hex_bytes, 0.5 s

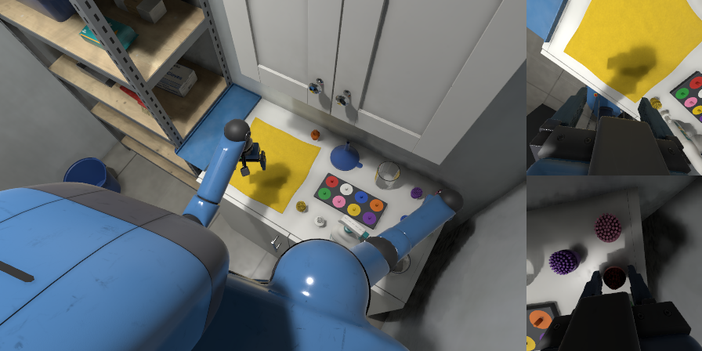R 464 1221 382, 12 98 17, 83 0 -55, 48. L -172 1057 524, 0 100 0, 100 0 -8, 94. Base. Camera 1246, -10 91 41, 99 11 0

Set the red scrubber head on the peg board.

80A7FA7D1800800800B92800800800800800800000800800800
